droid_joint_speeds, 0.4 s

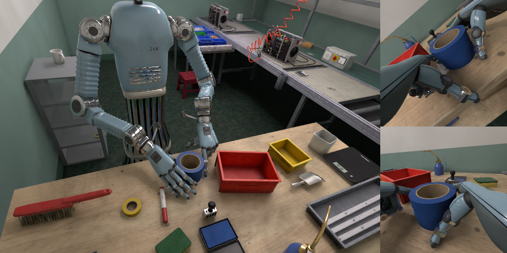R joints 16 20 -36 92 27 -29 47, 506 54 916, -8 66 -74, 98 17 5, 108, tips 16 19 124, 26 168 123, 6 196 114, -18 202 93, -42 176 76. L joints 2 32 -22 115 14 -61 29, 449 163 902, -9 -5 -99, -99 13 8, 86, tips 68 -22 116, 27 -187 107, 6 -63 69, -9 -58 64, -21 -58 56. Torso joints 535. Camera 1003 -168 1596, -70 33 -63, 36 93 8

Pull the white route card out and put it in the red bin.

[0.00, 0.00, 0.00, 0.00, 0.00, 0.00, 0.00, 0.00, 0.003, 0.007, -0.001, -0.003, -0.016, 0.006, 0.000, 0.000, 0.000, 0.000, 0.000, 0.000, 0.000, 0.000, 0.000, 0.00, 0.00, 0.00, 0.00, 0.00, 0.00, 0.00, 0.23, 0.000, 0.000, 0.000, -0.009, 0.015, 0.019, 0.000, 0.000, 0.000, 0.000, 0.000, 0.000, 0.000, 0.000, 0.000, 0.000]
